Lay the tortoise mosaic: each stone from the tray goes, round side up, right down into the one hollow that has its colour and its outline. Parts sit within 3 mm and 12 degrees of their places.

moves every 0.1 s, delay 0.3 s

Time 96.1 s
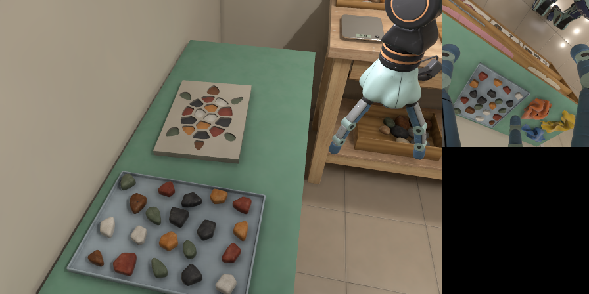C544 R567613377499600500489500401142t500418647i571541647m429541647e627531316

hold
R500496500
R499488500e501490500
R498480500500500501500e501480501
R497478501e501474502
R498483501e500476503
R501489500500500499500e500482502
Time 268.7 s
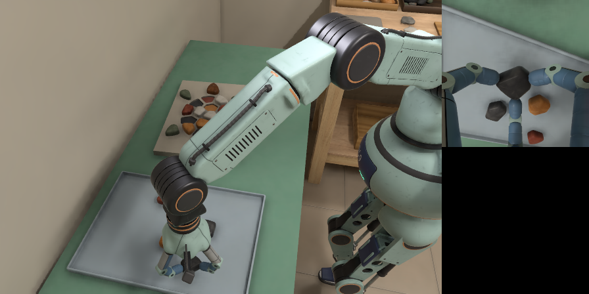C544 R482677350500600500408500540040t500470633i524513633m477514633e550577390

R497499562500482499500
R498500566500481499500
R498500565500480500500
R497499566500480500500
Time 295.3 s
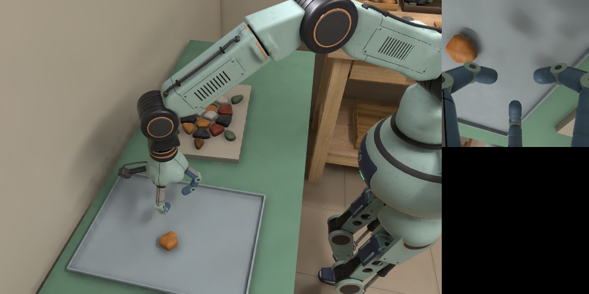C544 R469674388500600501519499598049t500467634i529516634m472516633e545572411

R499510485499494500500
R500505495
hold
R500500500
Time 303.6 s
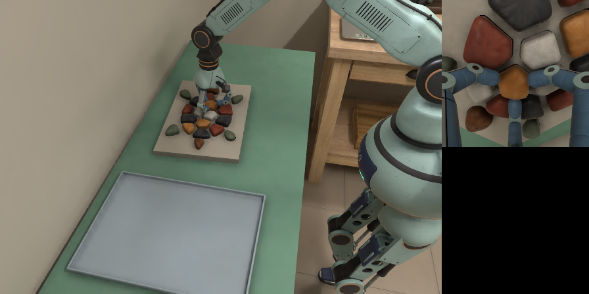C544 R490685495498600499400498492037t500471633i522512632m477512632e552568465

R500488500m499501500
R500481500t500502499
R501476500m500501500
R501475500t500501500
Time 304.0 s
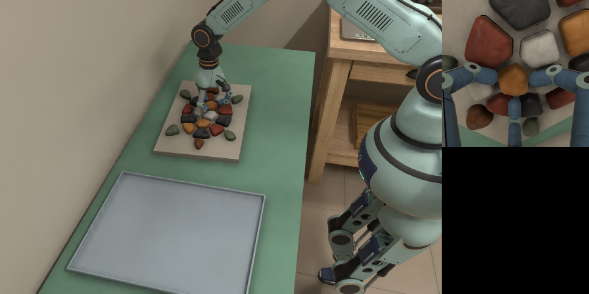C544 R490684495498600499400498492043t500468633i524514632m475513632e553567465

R500484500
hold
hold
R501497498500499500500t500497501i505503504m495503504
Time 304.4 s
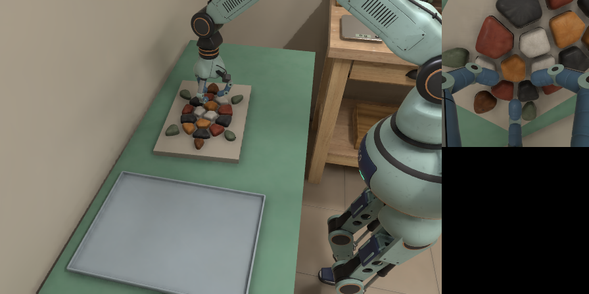C544 R490674494498600499400498492043t500470632i525515632m475514632e556562464

R506491495500498500500t500493508i511507512m489507512
R514479487500495500500t500473514i525515514m475515514
R523468478500492499500t500470511i528516509m472516509
R530458471500489499500t500463506i531518504m469518504
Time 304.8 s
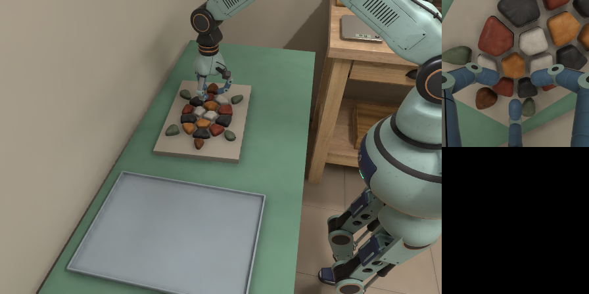C544 R490672494498600499400498491045t500469633i526515633m474515633e556560463

R533454467501488499500t500474502i521512501
R532456469501489499500t500482499i515508499m485508499
R527462474500491499500t500491499
R517475484499494498500t500495499
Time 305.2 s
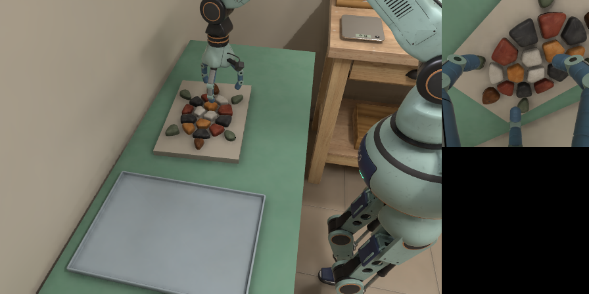C544 R499660486498600499402498480112t500437647i556533647m444533647e566547457

R509487491499497498500m499501500
R503496496t500500499i501501500
R501499499500499500500t500501500
hold
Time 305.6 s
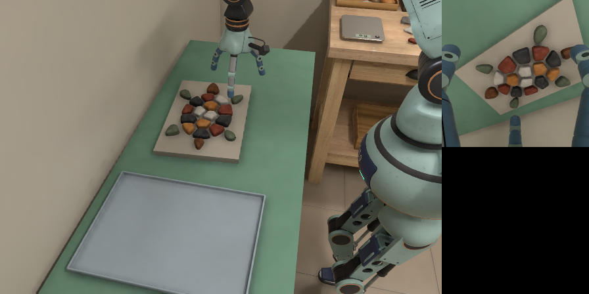C544 R510644475499600500406499467142t500418647i570540646m429540646e579534448

hold
hold
hold
hold
